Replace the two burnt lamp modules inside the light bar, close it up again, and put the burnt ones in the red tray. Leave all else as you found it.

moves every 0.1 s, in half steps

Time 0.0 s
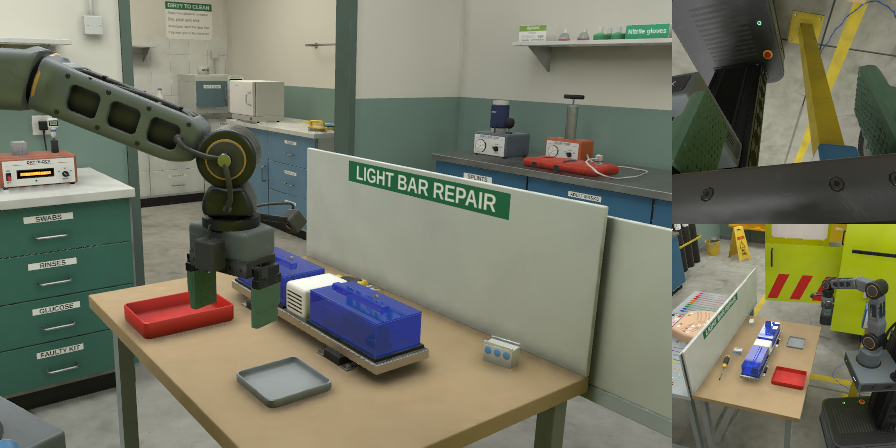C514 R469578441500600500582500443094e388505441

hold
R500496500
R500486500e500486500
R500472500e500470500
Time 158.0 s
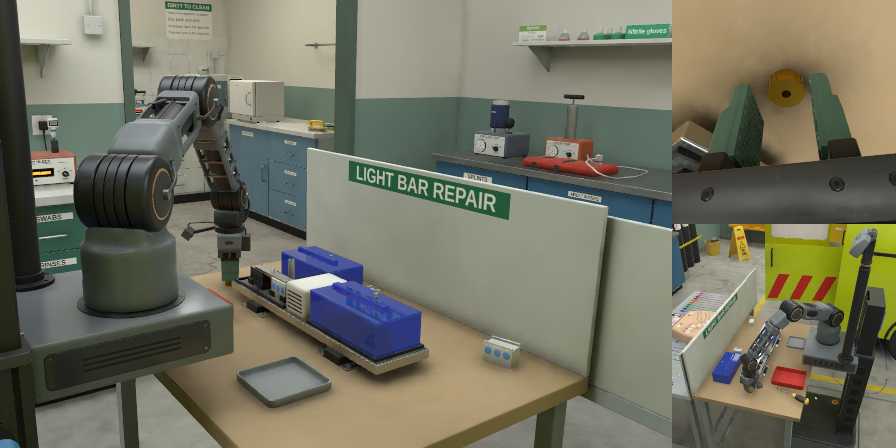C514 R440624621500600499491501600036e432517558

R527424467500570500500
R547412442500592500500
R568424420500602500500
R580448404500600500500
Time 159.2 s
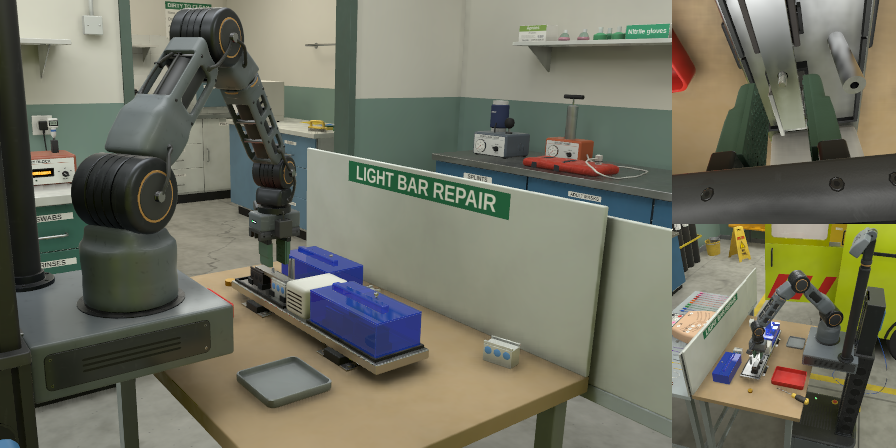C514 R469605584500600499581500558029e446490535

R500502500
R498506503
R496512507501500498500
R495522509
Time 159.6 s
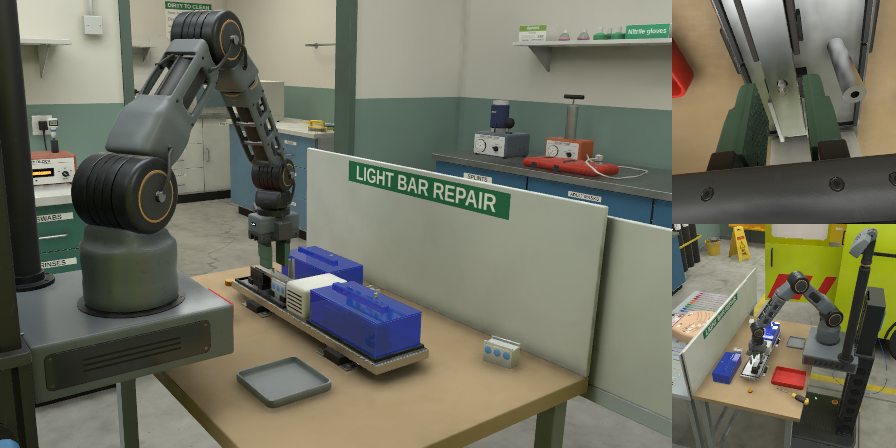C514 R469607585501600500581500558029e446491536

R493526507
R496522507
R498516503502500501488
hold
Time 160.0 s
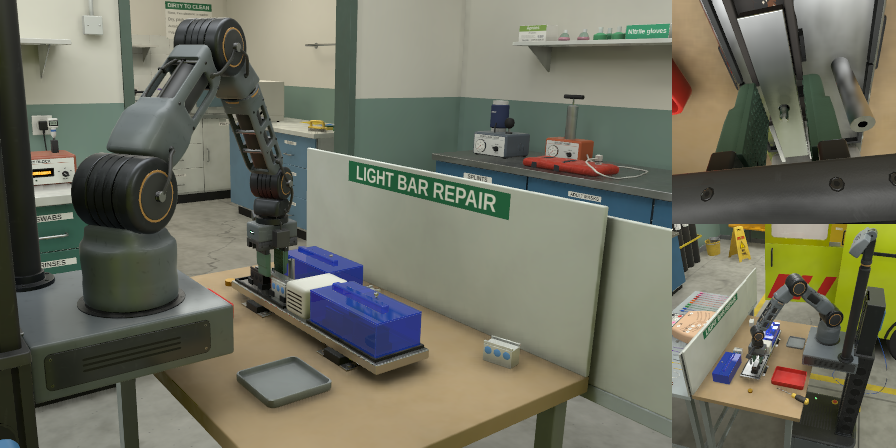C514 R468611587500600500581500559029e447494539

R501502498500500500500
hold
hold
hold
R500502500500500500493
R500502500500500500504
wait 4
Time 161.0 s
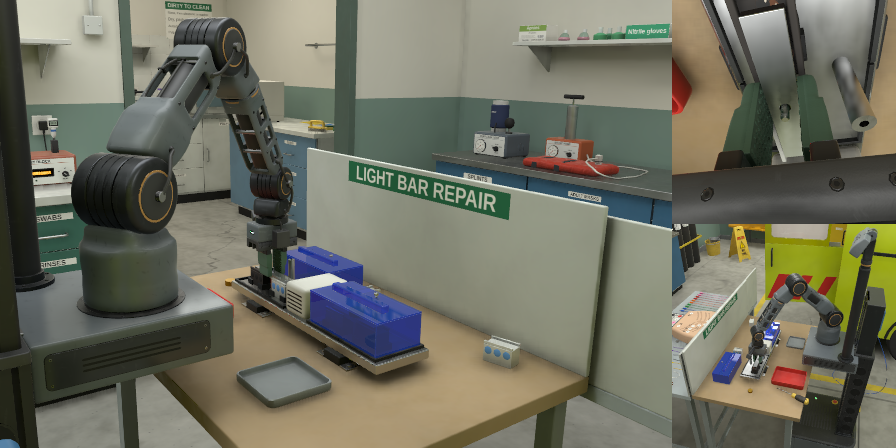C514 R468611586500600500581500559022e447494539

R500476500
R499452502
R487452506
R469472516
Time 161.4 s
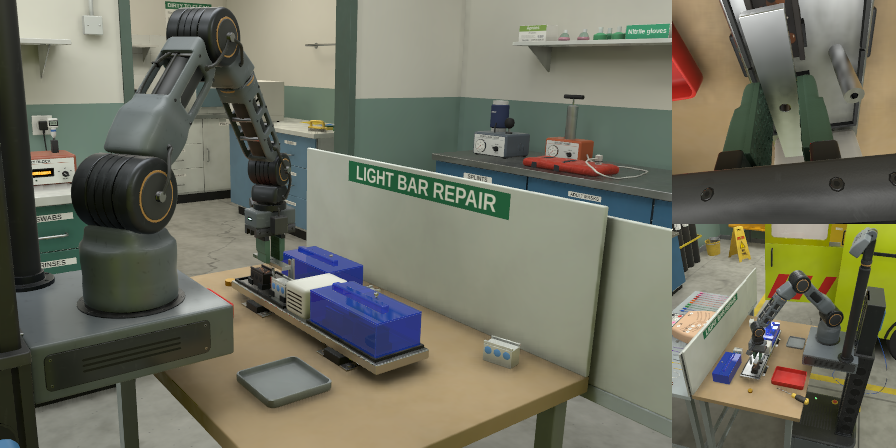C514 R466603587500600500581500559022e445490535

R440486533
R411492549
R392508558
R385528561
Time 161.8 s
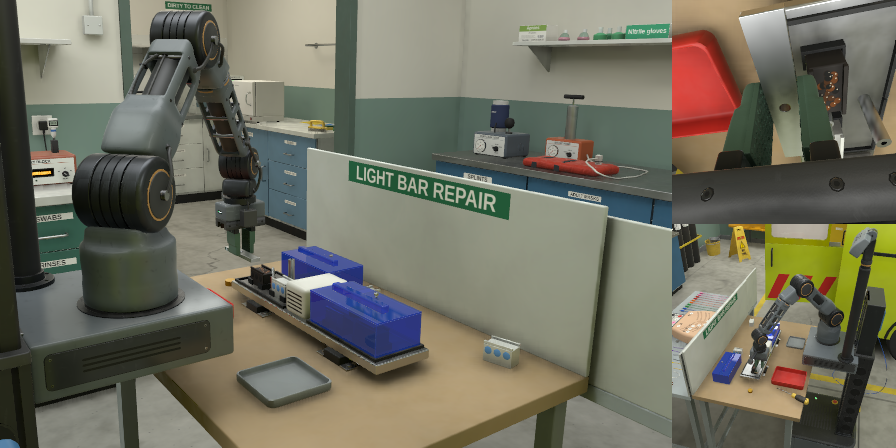C514 R447603598501600500581499559022e436491539

R389550559
R398564555
R419578544
R441582532
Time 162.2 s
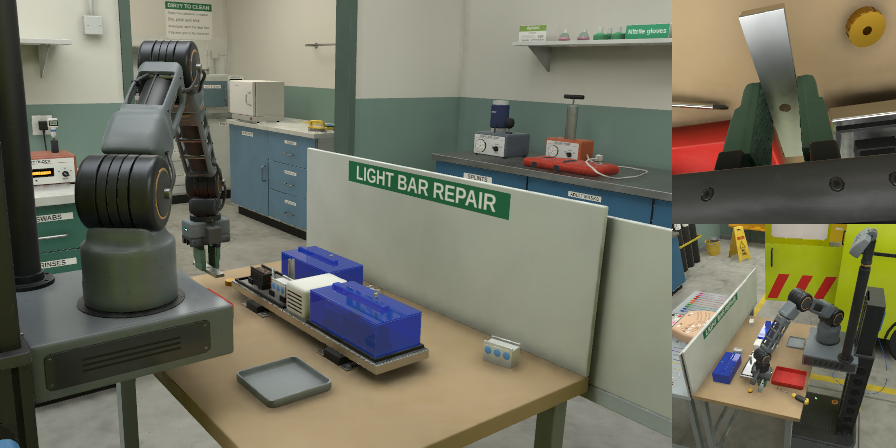C514 R427618609501600500581500559022e426503551

R466566517
R486546508
R496534502
R500528500
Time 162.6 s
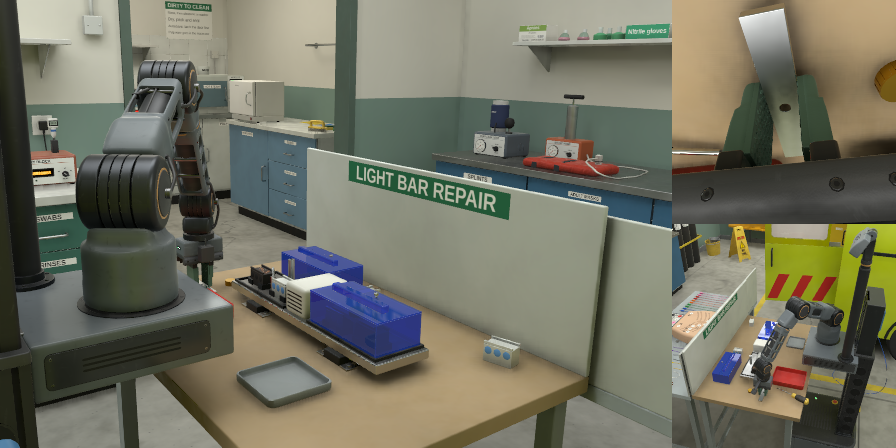C514 R424628611500600500581500559022e423512556

R500516500
hold
hold
R500500500
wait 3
R500500500500500500515
hold
hold
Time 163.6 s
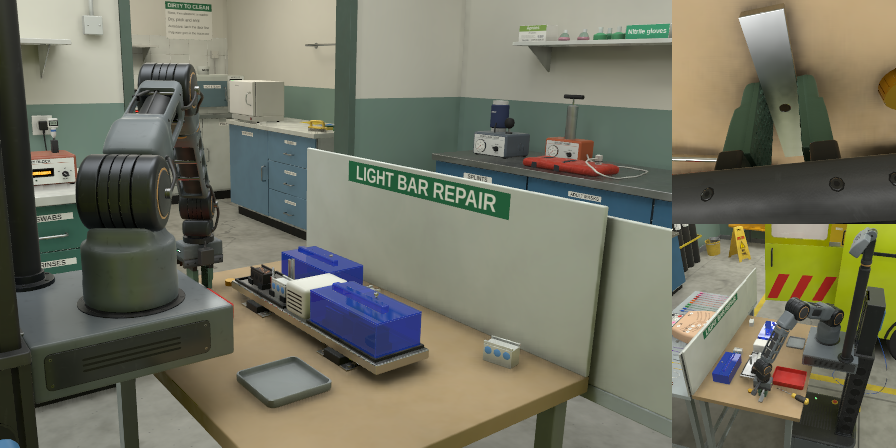C514 R424628611500600500581500559022e423513556

hold
hold
hold
hold
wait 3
